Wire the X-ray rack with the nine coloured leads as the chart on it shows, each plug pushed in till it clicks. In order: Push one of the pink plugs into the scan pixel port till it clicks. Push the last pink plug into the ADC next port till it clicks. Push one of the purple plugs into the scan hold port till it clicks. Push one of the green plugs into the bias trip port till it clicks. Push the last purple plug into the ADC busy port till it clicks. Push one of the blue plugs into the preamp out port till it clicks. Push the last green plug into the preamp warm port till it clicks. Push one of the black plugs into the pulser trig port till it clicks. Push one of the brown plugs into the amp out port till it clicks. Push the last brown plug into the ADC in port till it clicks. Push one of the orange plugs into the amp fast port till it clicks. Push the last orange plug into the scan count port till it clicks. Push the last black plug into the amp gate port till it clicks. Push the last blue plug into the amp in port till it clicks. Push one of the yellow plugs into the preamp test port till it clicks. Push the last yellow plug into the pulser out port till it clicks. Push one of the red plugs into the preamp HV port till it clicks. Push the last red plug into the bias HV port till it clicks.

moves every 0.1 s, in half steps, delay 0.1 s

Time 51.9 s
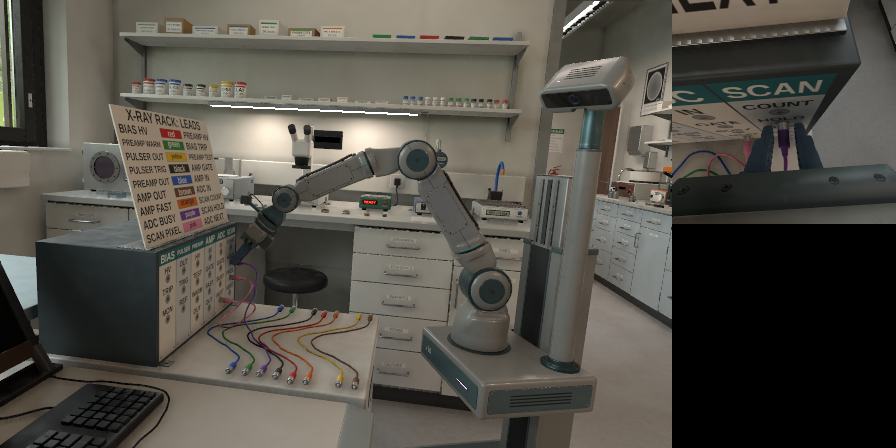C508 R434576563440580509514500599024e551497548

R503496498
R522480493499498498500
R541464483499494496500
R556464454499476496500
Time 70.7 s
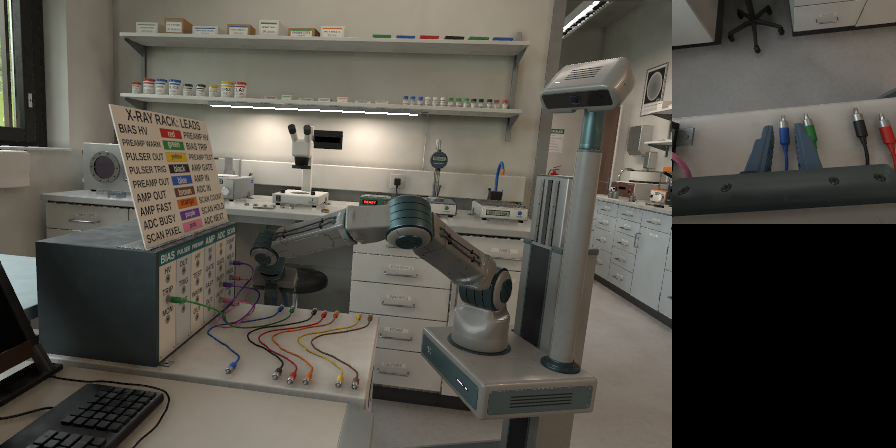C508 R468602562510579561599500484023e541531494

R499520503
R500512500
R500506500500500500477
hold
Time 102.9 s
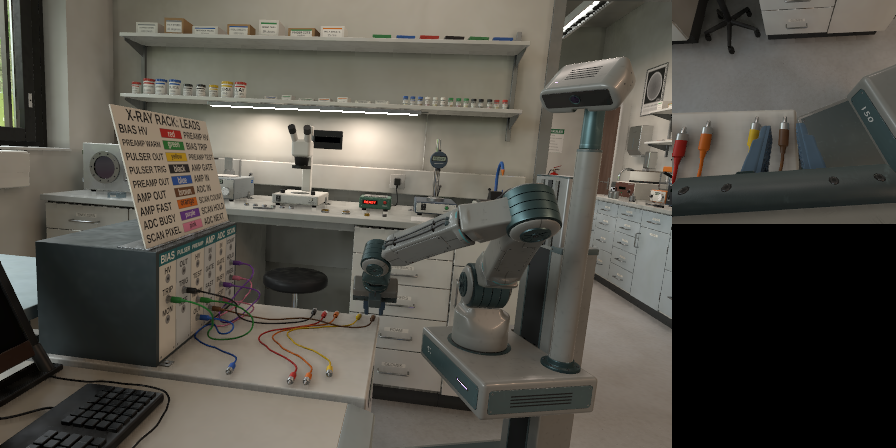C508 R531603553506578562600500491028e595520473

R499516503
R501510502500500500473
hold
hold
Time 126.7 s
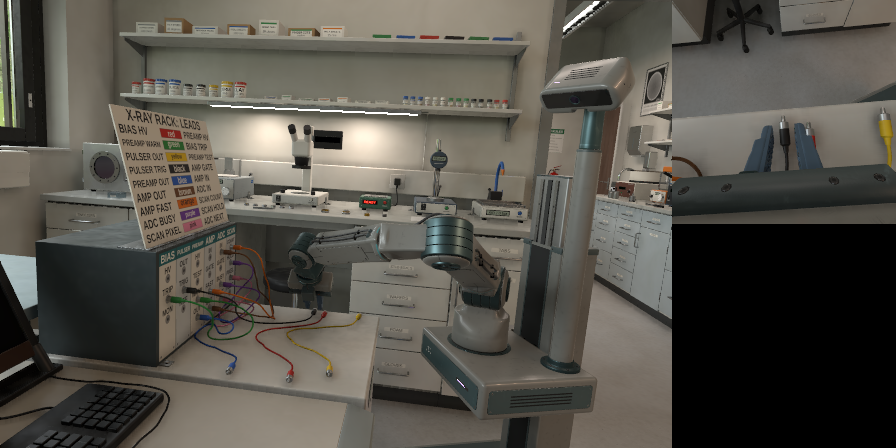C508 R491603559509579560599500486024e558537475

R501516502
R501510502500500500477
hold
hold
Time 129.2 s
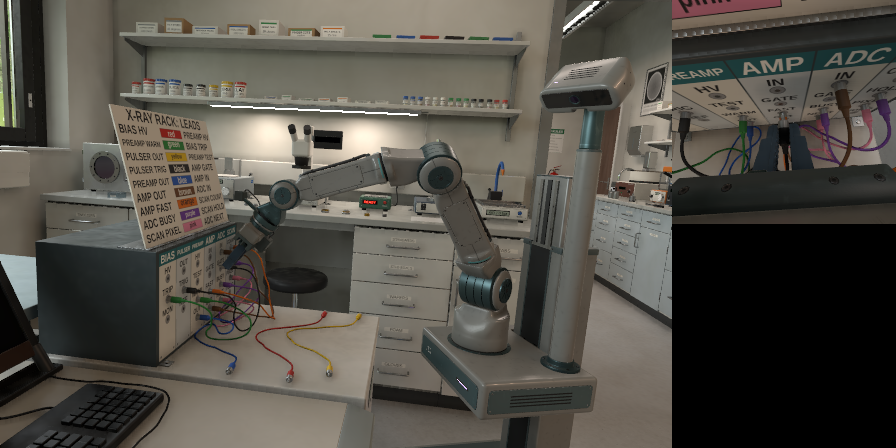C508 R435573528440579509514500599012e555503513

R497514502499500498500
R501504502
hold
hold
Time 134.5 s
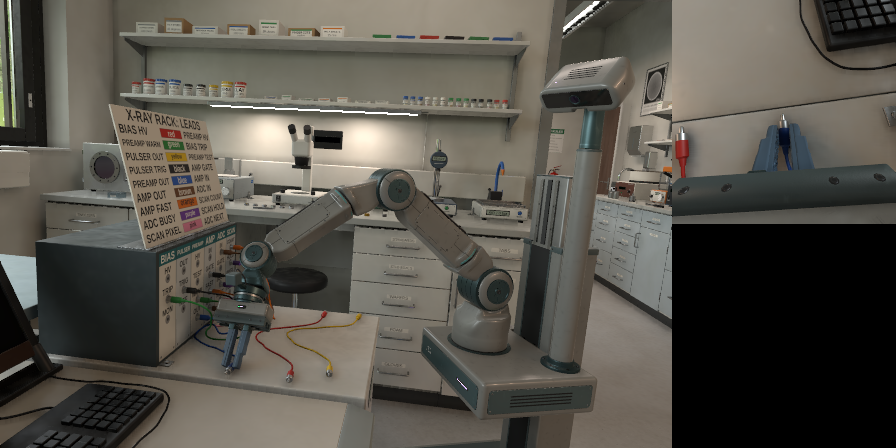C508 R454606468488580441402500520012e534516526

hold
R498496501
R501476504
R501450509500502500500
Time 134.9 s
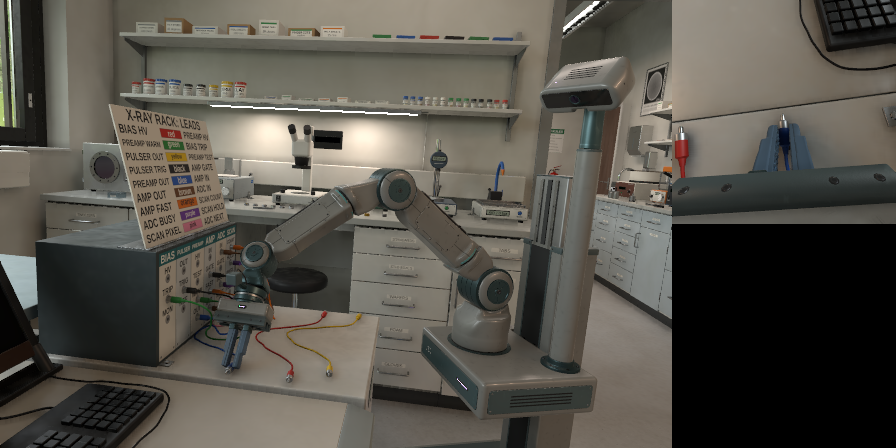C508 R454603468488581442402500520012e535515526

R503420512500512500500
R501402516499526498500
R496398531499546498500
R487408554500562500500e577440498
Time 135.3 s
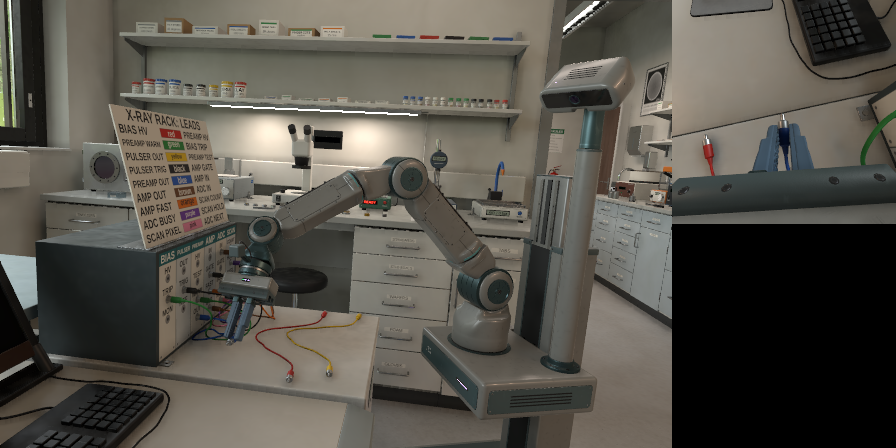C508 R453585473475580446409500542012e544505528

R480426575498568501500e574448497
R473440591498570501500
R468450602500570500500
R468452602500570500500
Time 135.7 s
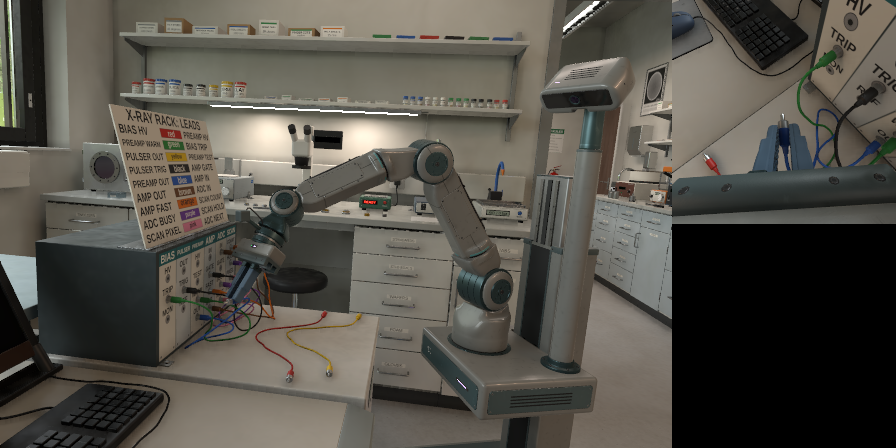C508 R449574489455580460435500576012e557497527

R468452602500570500500
R469454603501570502500
R468454602501570502500
R468458602501570502500
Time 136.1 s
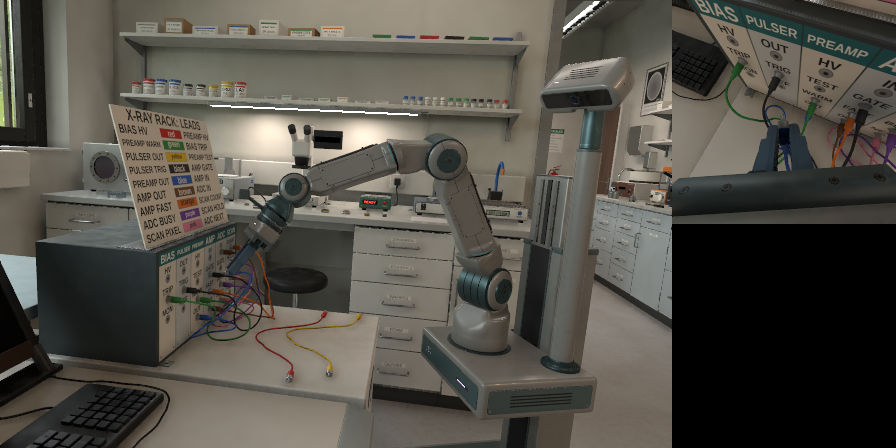C508 R443564510441579486477500597012e563495523

R464470599500564500500e487524451
R464486588500554500500
R469514558500532500500
R476534530
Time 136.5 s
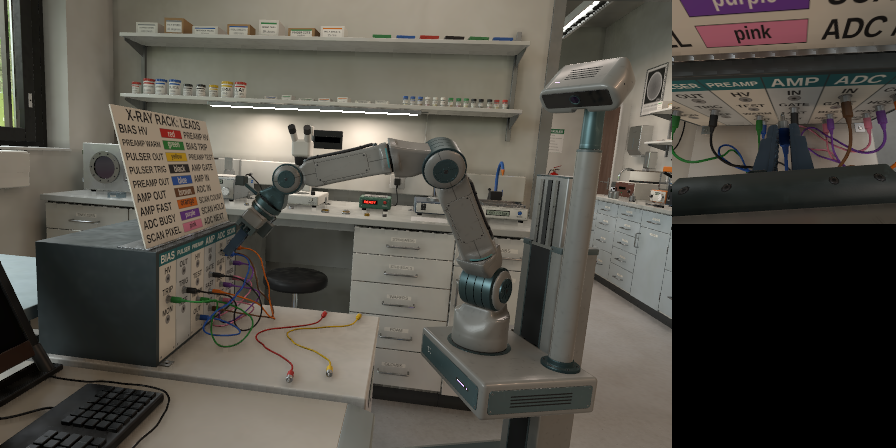C508 R436561527439579508513500599012e559500515

R488530510
R494512502
hold
hold
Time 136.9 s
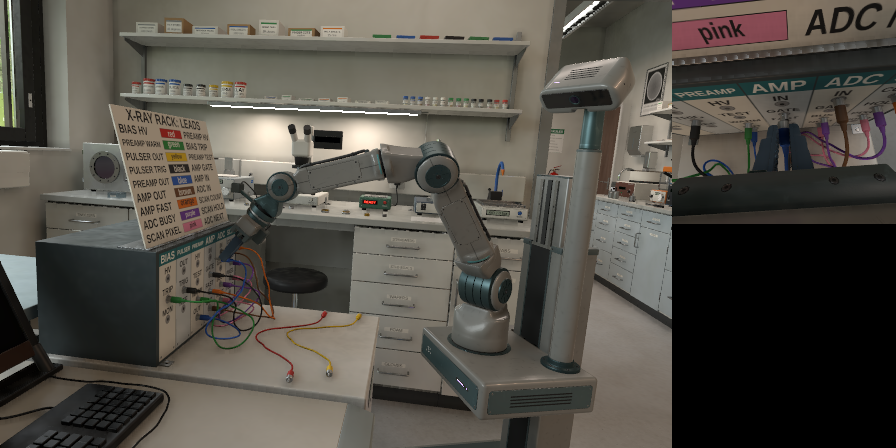C508 R435564528439579508514500599012e557501515

hold
R491500501500504500500
R482498502500506500500
R478500503
R482498505501502502500
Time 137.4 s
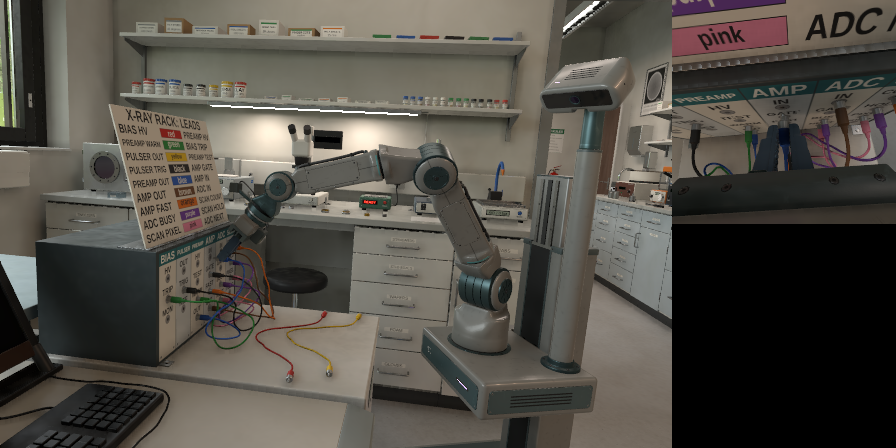C508 R432564528439579510516500599012e554503514

R483500504
R479500504
R474500505
R473500506
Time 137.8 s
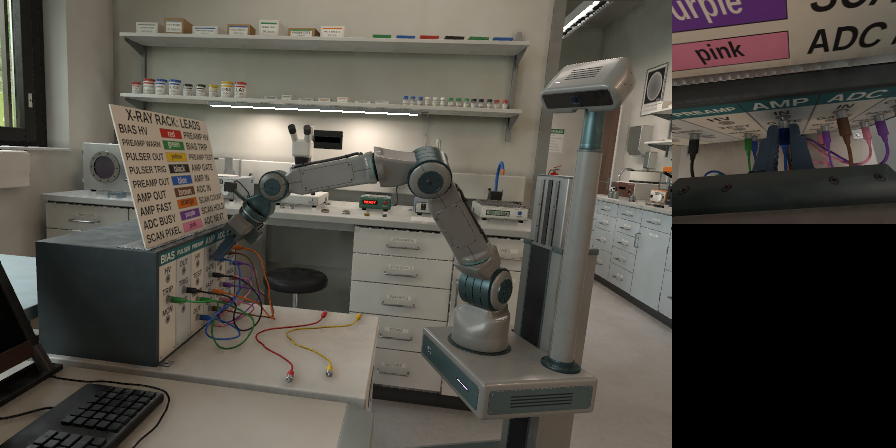C508 R429564529440579510517500599012e551505514

R477500505
hold
hold
hold
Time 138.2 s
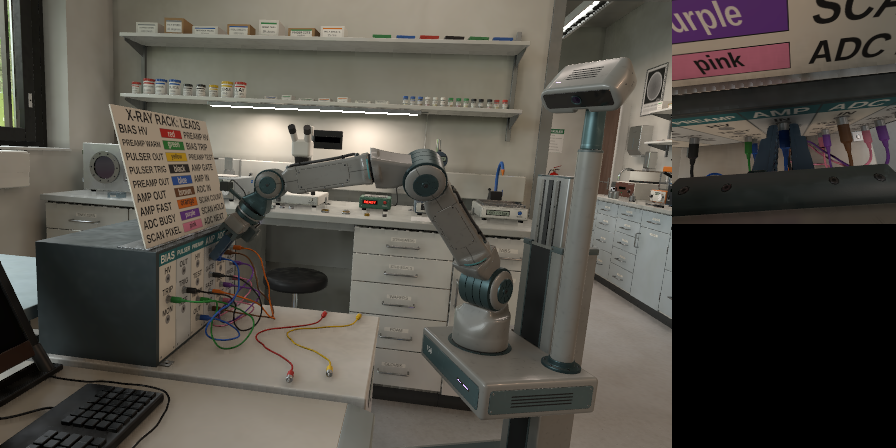C508 R429564529441580510516500599012e550506515

R491500504
R497500502501502504515
R498500501
hold
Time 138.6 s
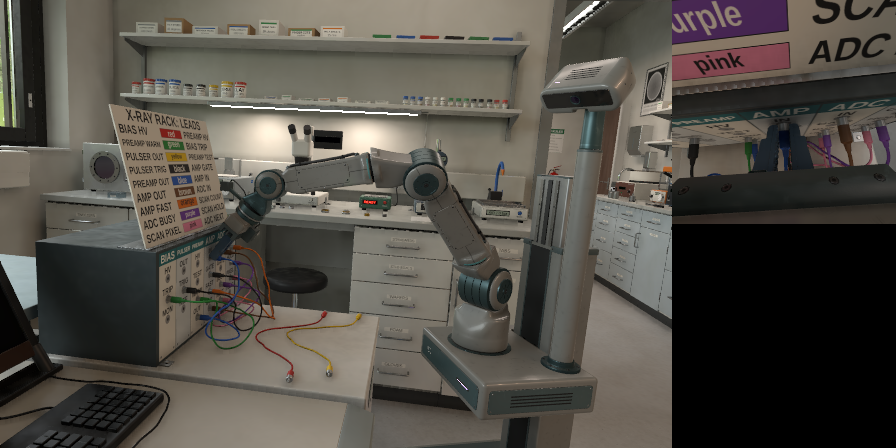C508 R428564529440580510517500599027e551506514

hold
R503498498
R523482495499500498500
R547468496499504496500
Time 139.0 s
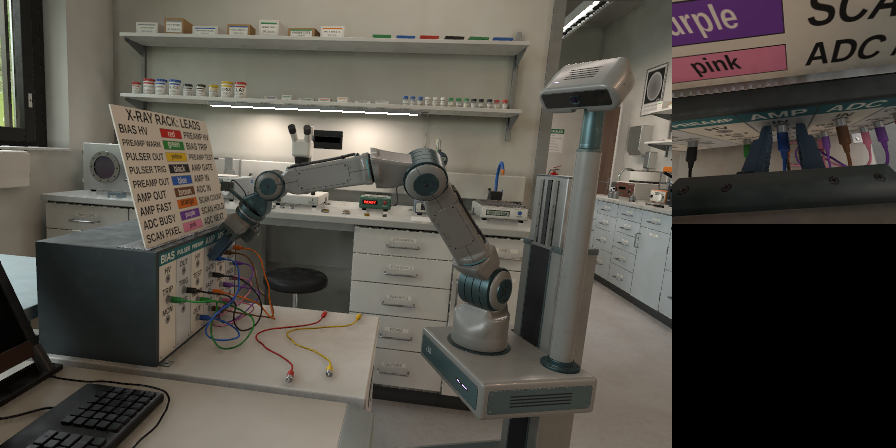C508 R430563529440579511517500598027e552505514

R579470504501522497500
R599490512502540499500
R612516522500552500500e585488436
R616534532500556500500
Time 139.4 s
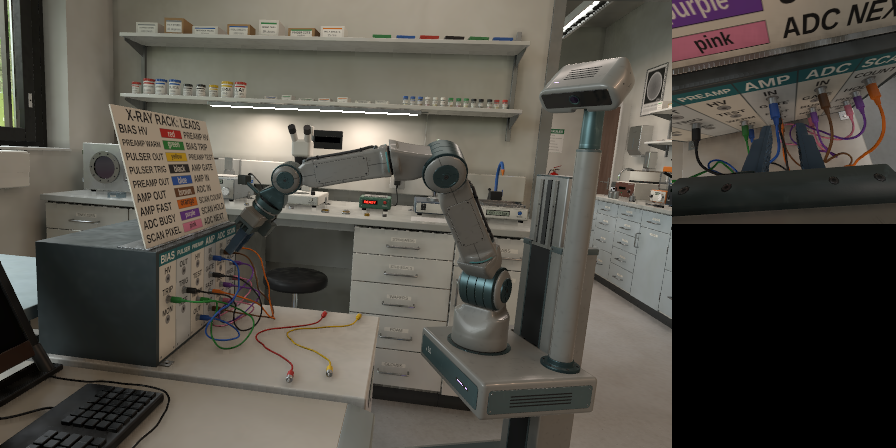C508 R448560530444580523539500592027e567499507

R617546536502558499500
R617548536502558499500
R615548537502560499500
R618548538503560501500
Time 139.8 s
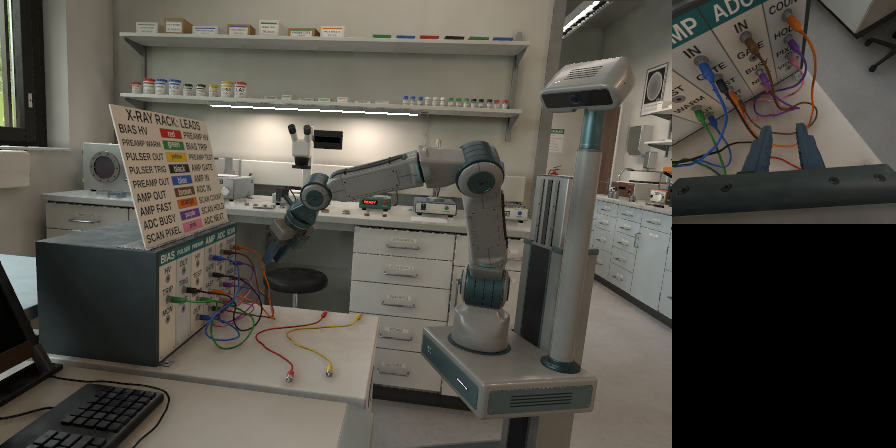C508 R471569537457580543571500570027e580503493

R617550536503560501500
R618550538502558499500e537552433
R615548537502558499500
R617548536502558499500
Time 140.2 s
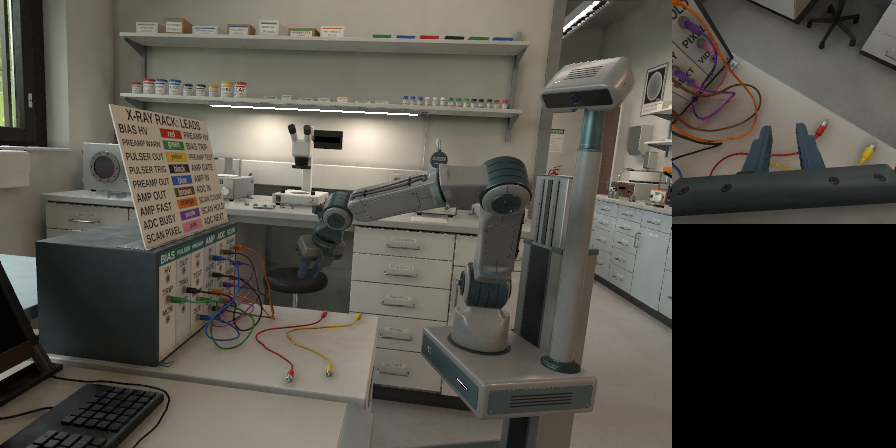C508 R491577543474579555591500542027e588512480

R616550535502558499500
R611552535502558499500
R596560531502554499500
R574564526502546499500
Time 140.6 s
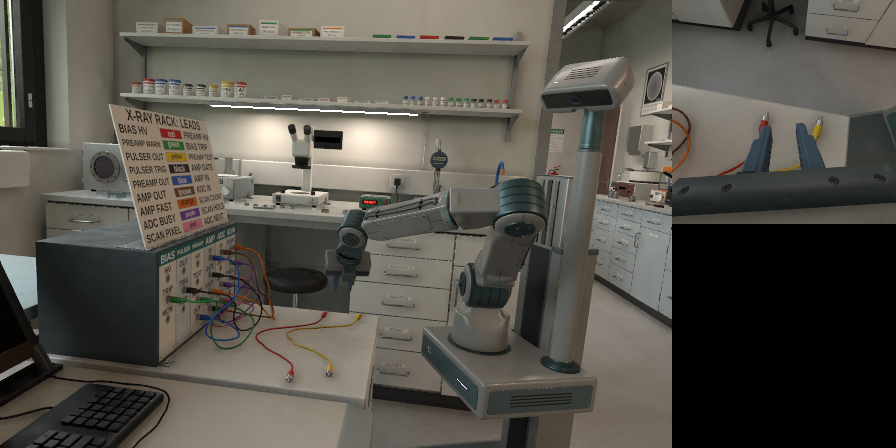C508 R514587550497579562600501504027e591522472

R544562519501528497500
R519554511499512498500
R506534506
hold
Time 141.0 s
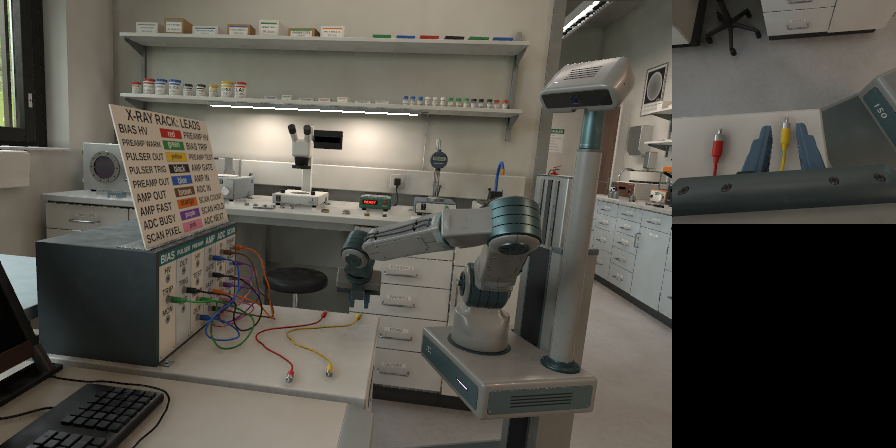C508 R522600553508578561599500487027e586527469

R500500500500500500500
hold
hold
hold
R499508506
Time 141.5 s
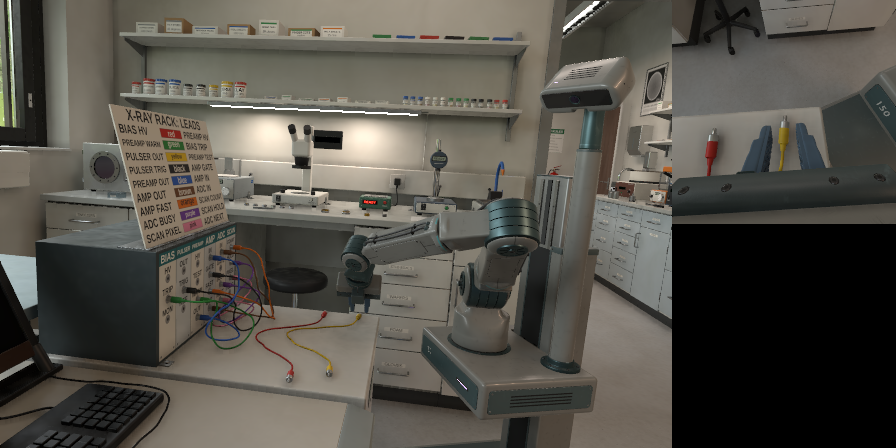C508 R522600553508578561599500487027e586527469

R498518508498500501500
R498526508
R501524504
R501518502
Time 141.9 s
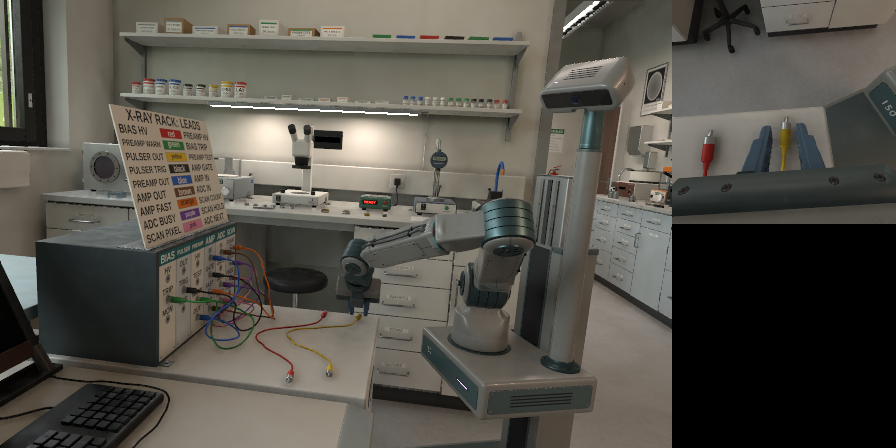C508 R522605555508579561599500487027e584528469

R500508500500500500473
hold
hold
hold
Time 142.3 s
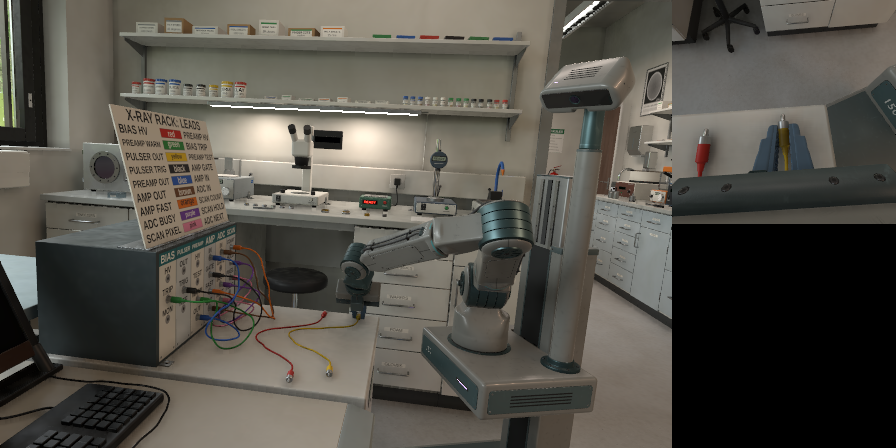C508 R522605555508579561599500487011e583528469

R500496500
R498478497500496500500
R492456488500490500500
R475438476500478500500
R452432467500466500500
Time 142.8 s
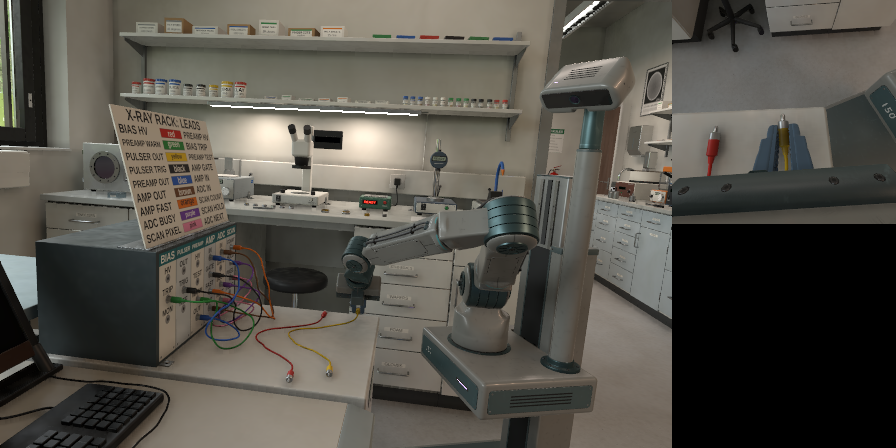C508 R518596551502579561600500497011e588524471

R427436457500454500500
R409444452500450500500
R398452449500448500500
R395454449498448501500
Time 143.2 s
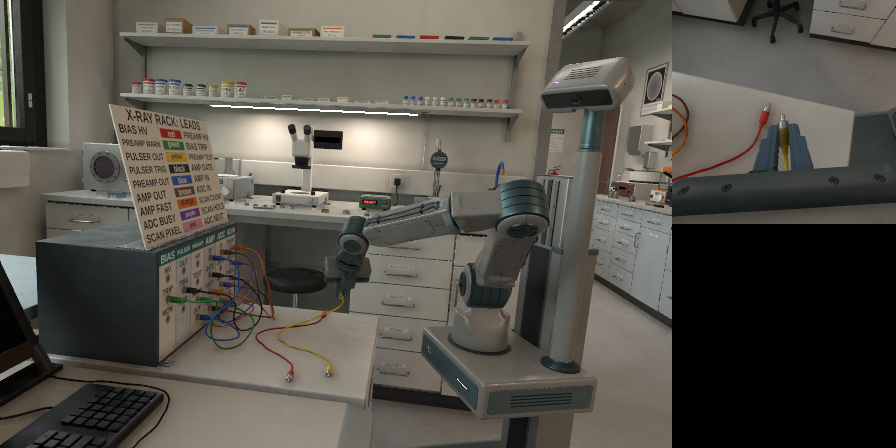C508 R500585542481579559595499531011e591517476

R395454449498446501500
R395454449498446501500
R395454449500446500500
R395454449498448501500
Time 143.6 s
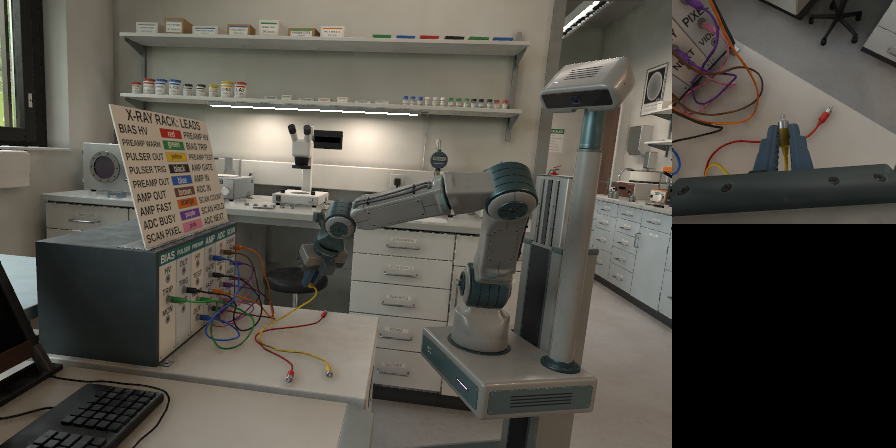C508 R479576532462579548578499563011e586509484

R395454449498448501500
R395456449498448501500
R395458449498446501500
R394464447498446501500
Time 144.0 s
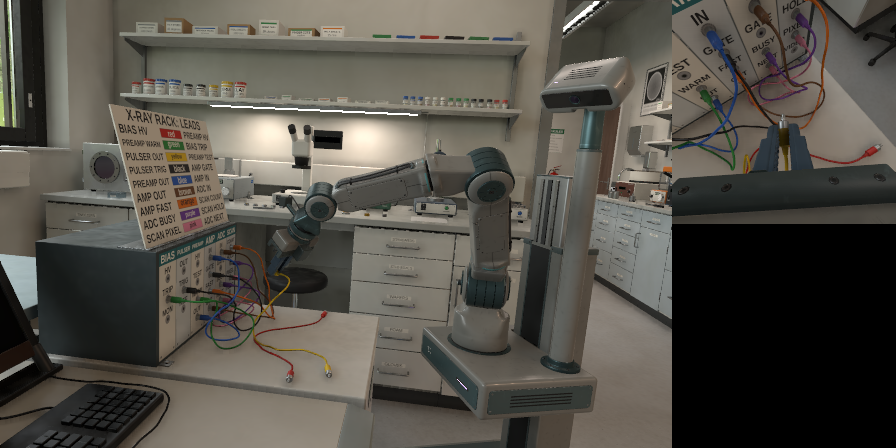C508 R460568523449580533554499584011e576503495

R392476448498448501500
R394494447498450501500
R405520457498456501500
R422540467498466501500
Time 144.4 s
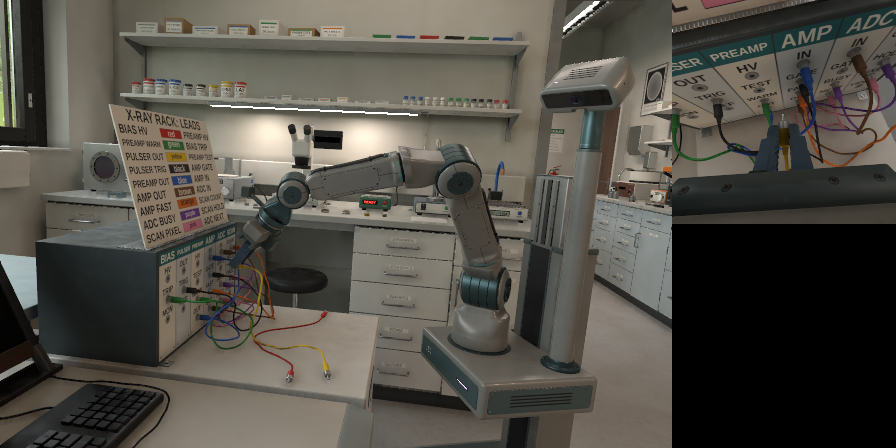C508 R440566513441580514523500597011e561504505

R448552482500480500500e448528508
R471550492e466524496
R490534499e484514494
Re494506499
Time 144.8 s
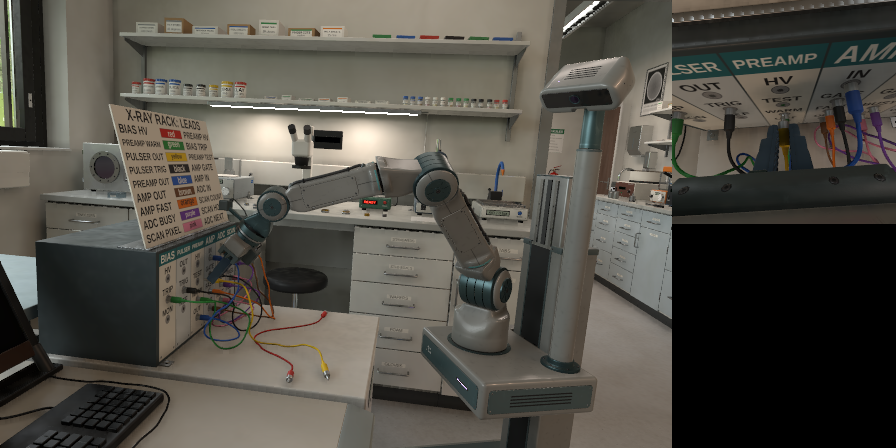C508 R432575511440580509514499599011e554508506

hold
R500500500
hold
hold
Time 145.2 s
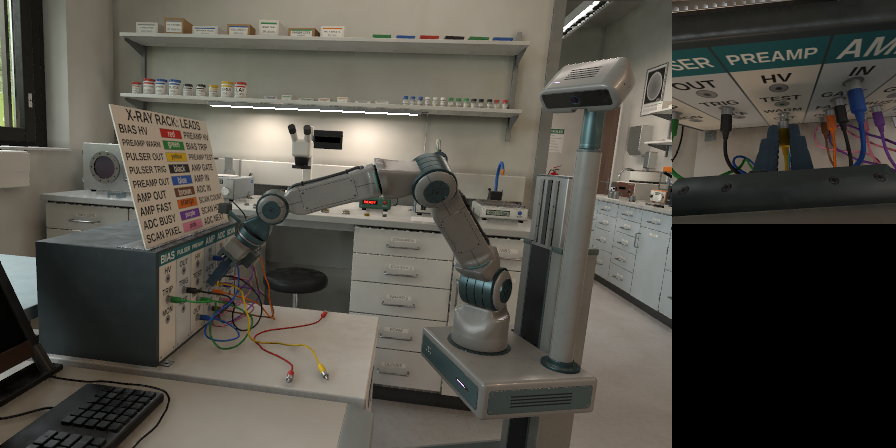C508 R432575511440580509514500599011e553508506

hold
hold
hold
hold
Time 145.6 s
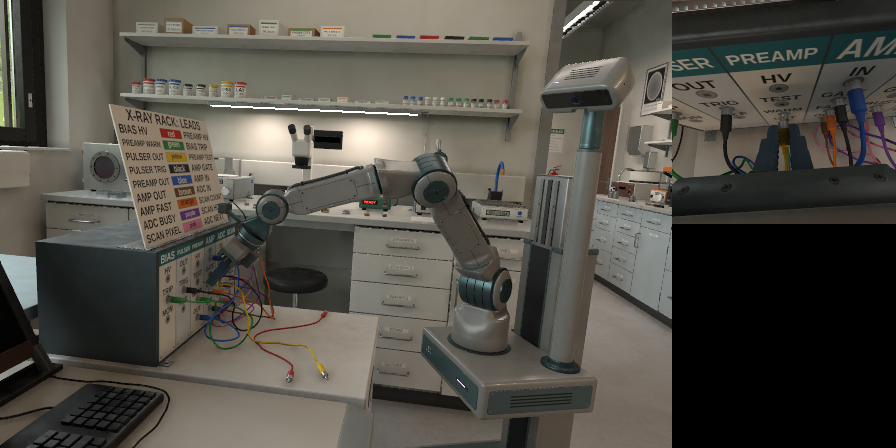C508 R432575511440580509514500599011e553508506

hold
hold
R493500500
R486498500
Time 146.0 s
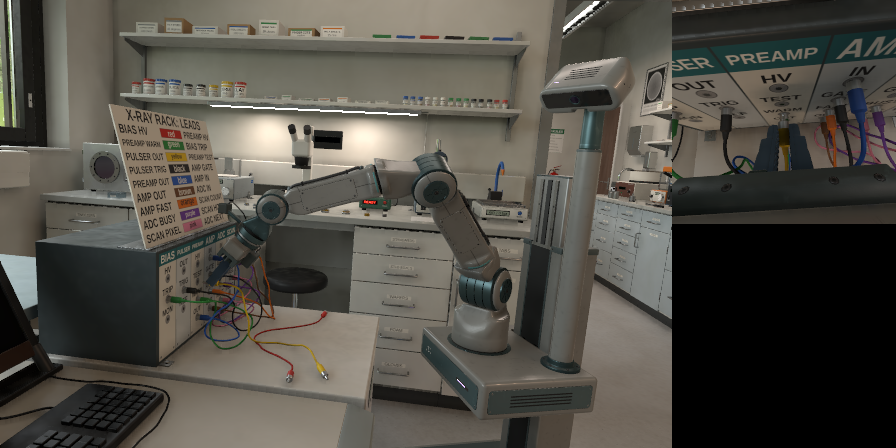C508 R432575511440580509514500599011e553509506

R482498502
R483500504
R483500504
R481500503
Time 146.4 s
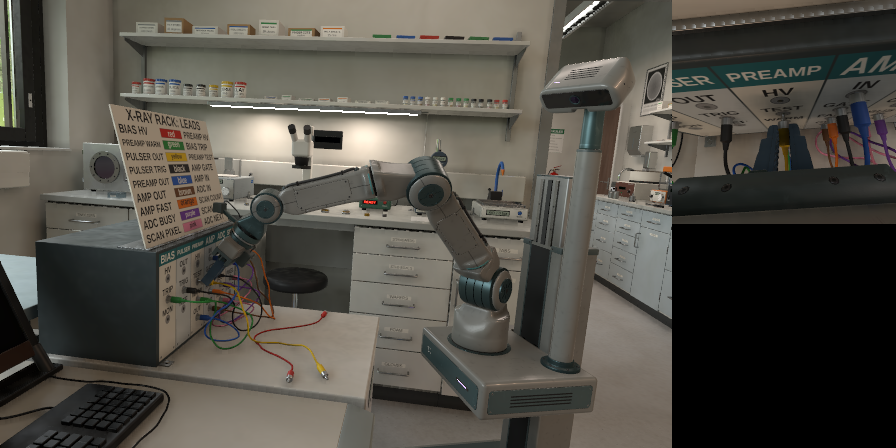C508 R428575511440580509514499599011e550511506

R478500503
R473500503
hold
R483500504
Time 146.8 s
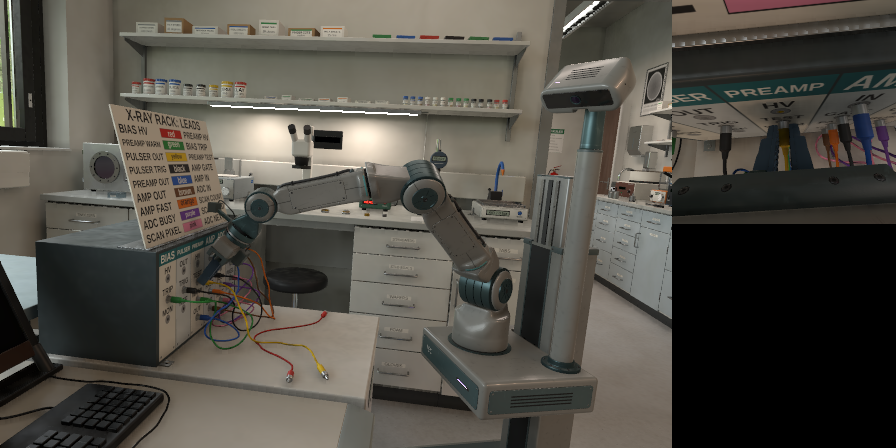C508 R427575512442581509515499599012e547513507

hold
hold
hold
R491500504
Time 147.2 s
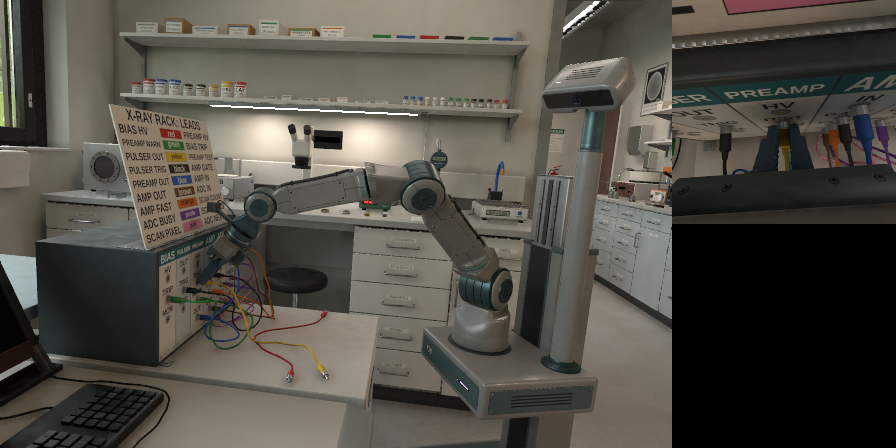C508 R426575512442581509515499599012e547513507

R497500502499500506515
hold
R498502501
hold
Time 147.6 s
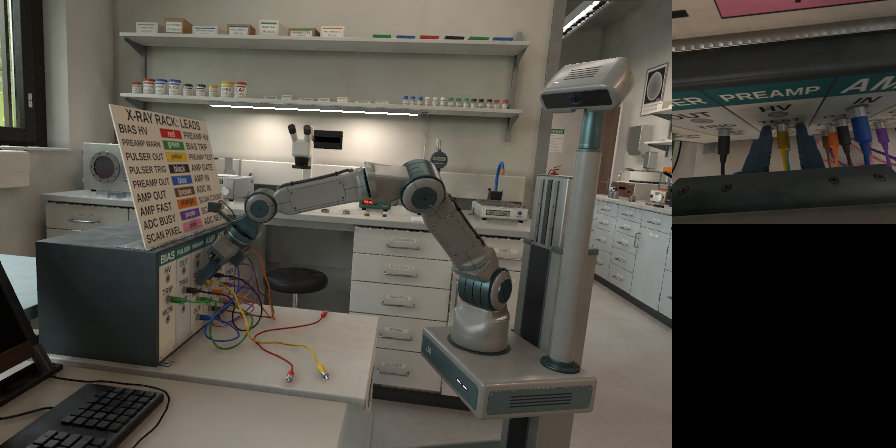C508 R426575512440580509515500599027e548512507

R507496496500498500500
R522480493501498497500
R543466489501494494500
R563466480501474494500
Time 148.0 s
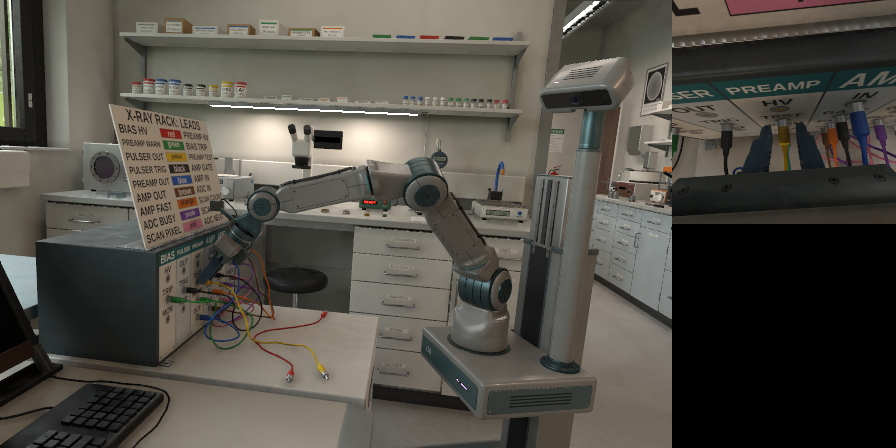C508 R432571510442581507511499599027e552509507

R575478473499450496500
R581496464499436496500
R583510458501434494500
R581522452502434496500
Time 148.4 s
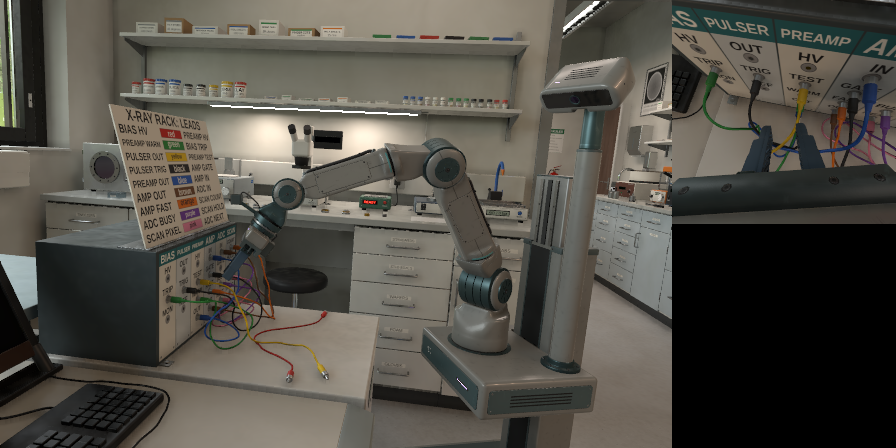C508 R448571503447583484469499595027e562496520

R579524453502434496500e521474551
R577526453502434496500
R577528453501434494500
R578528454504432495500
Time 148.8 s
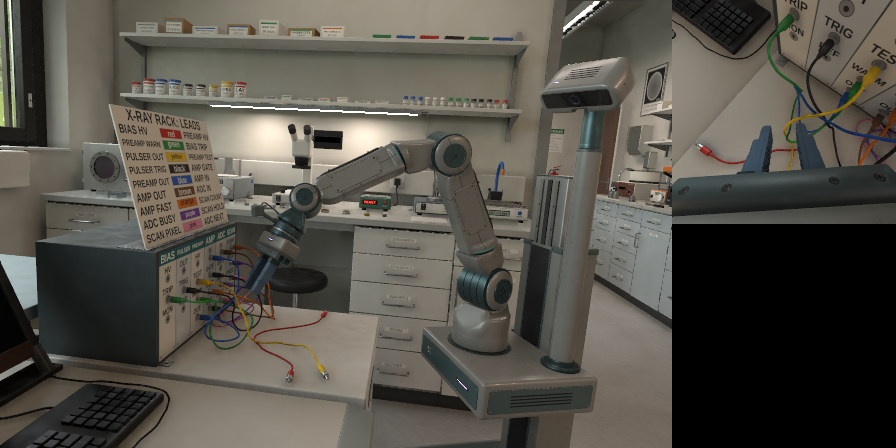C508 R461576494459584466435499576027e565492530

R576526455504432495500
R577528453505434497500
R575528454503434498500
R578528454503434498500
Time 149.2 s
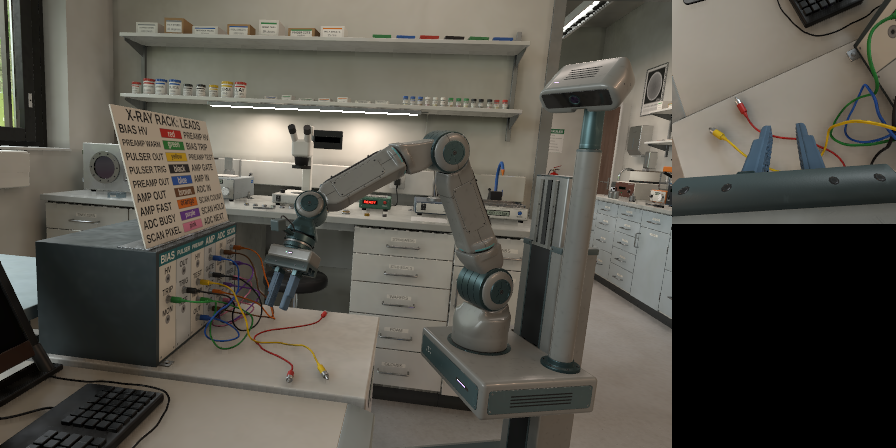C508 R478582483483586453406499533027e565492533

R576528455503434498500
R577532453506434498500
R573536455506434498500
R565544460504436499500
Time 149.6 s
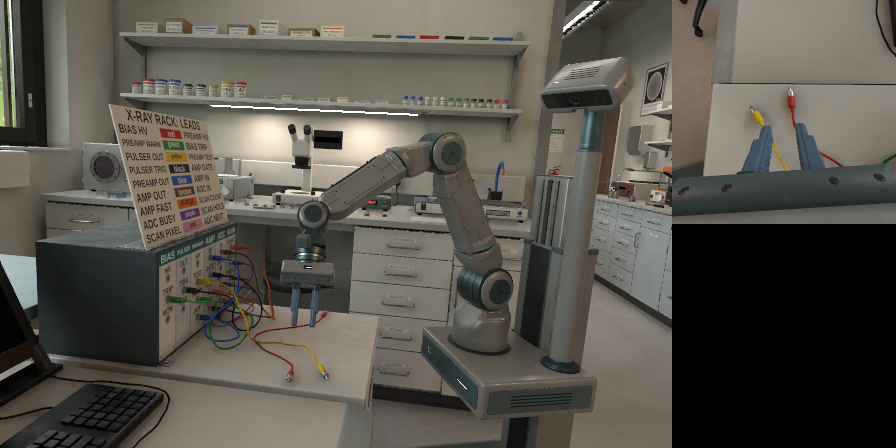C508 R493589474506588453401500488027e562493531

R552552466503442501500
R532554477503462501500e474520474
R516550485
R506532494
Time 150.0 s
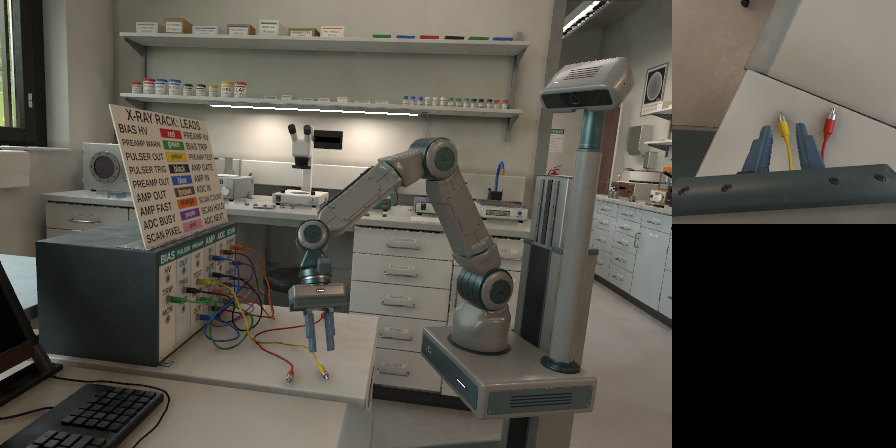C508 R499598470516589457406500466027e557497527

R500512500
hold
hold
hold
R501510494501500502500
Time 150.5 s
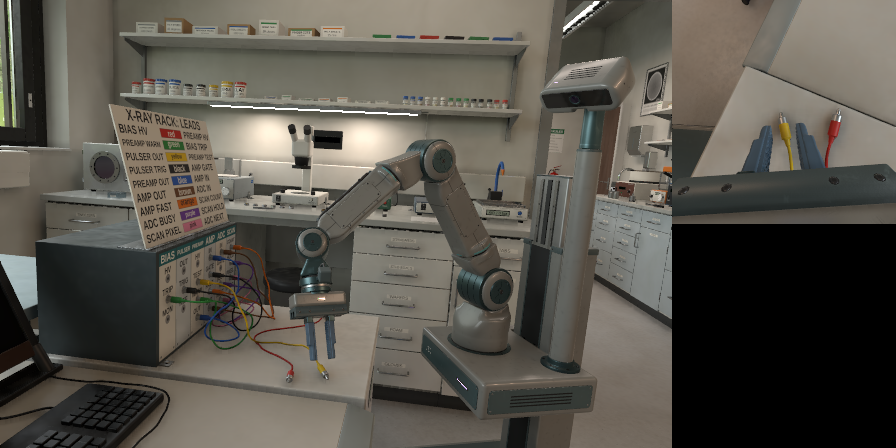C508 R499600470515589457406500466027e556498527

R502520492504500502500
R503526491
R501524494
R502518499
